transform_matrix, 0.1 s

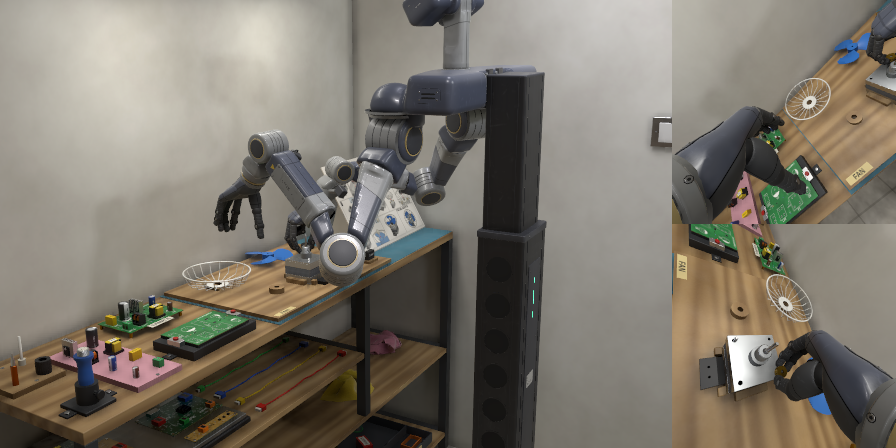R 467 16 909, 0 -1 -100, 66 75 -1, 11, tips 15 35 124, 23 61 124, 6 61 124, -10 41 61, -21 40 55. L 410 334 1041, 0 0 -100, -98 21 0, 96, tips 15 9 124, 21 -102 125, 4 -102 125, -12 -103 122, -27 -100 105. Base. Camera -680 1646 1476, 52 -82 -24, -85 -53 -2
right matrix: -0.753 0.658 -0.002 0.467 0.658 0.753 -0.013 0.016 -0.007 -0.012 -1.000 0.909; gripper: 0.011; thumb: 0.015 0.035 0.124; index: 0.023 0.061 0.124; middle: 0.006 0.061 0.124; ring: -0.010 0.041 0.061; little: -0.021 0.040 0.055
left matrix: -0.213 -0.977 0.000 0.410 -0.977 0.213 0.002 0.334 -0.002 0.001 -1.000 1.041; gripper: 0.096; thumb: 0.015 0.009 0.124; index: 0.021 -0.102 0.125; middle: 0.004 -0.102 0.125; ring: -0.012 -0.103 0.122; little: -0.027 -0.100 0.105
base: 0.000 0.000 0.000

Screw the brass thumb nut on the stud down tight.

right matrix: -0.373 0.928 -0.001 0.468 0.928 0.373 -0.009 0.017 -0.008 -0.004 -1.000 0.909; gripper: 0.000; thumb: 0.017 0.053 0.117; index: 0.022 0.053 0.122; middle: 0.006 0.051 0.120; ring: -0.010 0.041 0.058; little: -0.021 0.040 0.053
left matrix: -0.210 -0.978 0.000 0.410 -0.978 0.210 0.003 0.335 -0.003 0.001 -1.000 1.041; gripper: 0.095; thumb: 0.015 0.008 0.124; index: 0.021 -0.103 0.125; little: -0.028 -0.102 0.104
